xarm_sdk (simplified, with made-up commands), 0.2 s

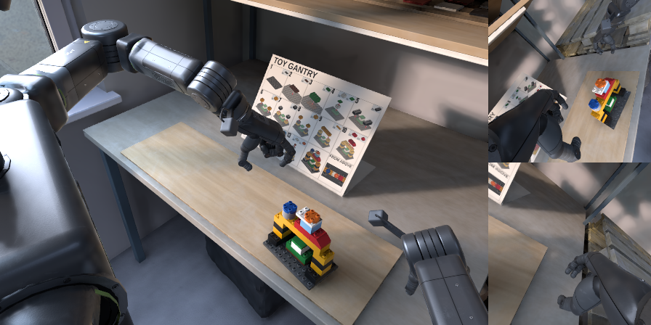R 576 -220 90, 0 0 -100, 100 6 0, 43, tips 16 17 125, 23 76 126, 6 76 125, -10 40 66, -22 39 59. L 436 114 220, 1 0 -100, -91 42 -1, 39, tips 15 -10 116, 15 -85 116, 7 -43 74, -10 -41 66, -21 -39 60. Base. Camera 73 -343 705, 43 64 -63, 83 -56 0
right.set_servo_cartesian([575.8, -220.4, 89.9, -179.9, 0.2, 93.7])
right.set_gripper_position(385)
right.move_thumb(15.6, 17.5, 124.5)
right.move_index(23.5, 75.9, 125.5)
right.move_middle(6.1, 75.9, 125.4)
right.move_ring(-10.0, 40.1, 66.1)
right.move_little(-21.6, 39.5, 59.1)
left.set_servo_cartesian([436.2, 113.7, 220.1, -179.6, 0.2, -114.9])
left.set_gripper_position(348)
left.move_thumb(14.7, -9.7, 115.6)
left.move_index(14.7, -84.6, 116.3)
left.move_middle(6.7, -43.4, 73.8)
left.move_ring(-9.8, -40.5, 65.8)
left.move_little(-21.4, -39.1, 59.6)
base.move(0.0, 0.0, 0.0)

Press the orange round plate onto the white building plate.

right.set_servo_cartesian([575.6, -220.1, 90.0, -180.0, 0.2, 93.7])
right.move_thumb(15.5, 17.6, 124.5)
right.move_index(23.4, 75.9, 125.5)
right.move_middle(6.1, 76.0, 125.4)
right.move_ring(-10.1, 40.1, 65.5)
right.move_little(-20.9, 39.5, 58.5)
left.set_servo_cartesian([426.6, 153.8, 226.1, -180.1, 0.4, -114.9])
left.move_thumb(14.6, -9.5, 115.5)
left.move_index(15.1, -84.8, 116.9)
left.move_middle(6.6, -43.4, 73.8)
left.move_ring(-9.9, -41.1, 65.2)
left.move_little(-21.0, -39.1, 60.0)
base.move(0.1, 0.0, 0.0)
